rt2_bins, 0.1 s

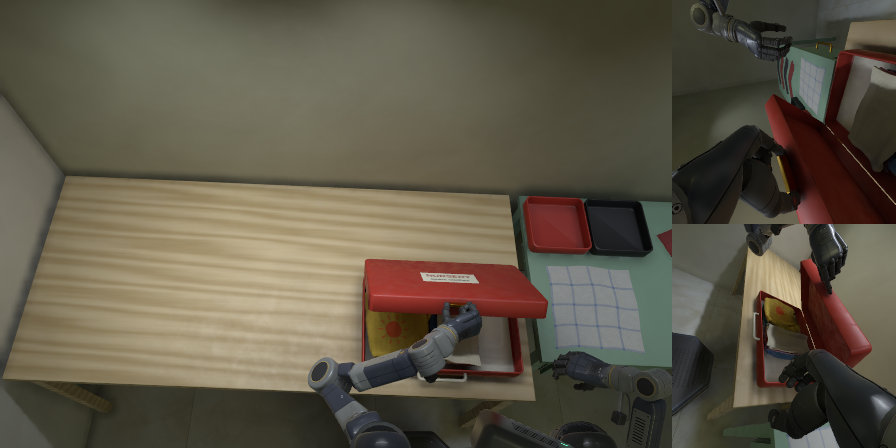R 286 -326 993, 0 0 -100, 55 84 0, 40, tips 15 20 124, 21 74 126, 4 75 126, -13 75 122, -27 76 109. L 453 -32 1092, 84 -5 -53, 5 100 -1, 36, tips 13 -13 124, 16 -84 129, 6 -45 63, -10 -42 56, -22 -41 51. Base. Camera -12 331 2450, 46 -2 -89, 0 -100 3

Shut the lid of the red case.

0 128 128 128 128 128 128 149 128 128 128 128 128 128 128 128 128 128 128 128 128 128 128 121 128 122 128 128 129 199 128 128 128 128 128 128 128 128 128 128 128 128 128 128 128 128 128 128
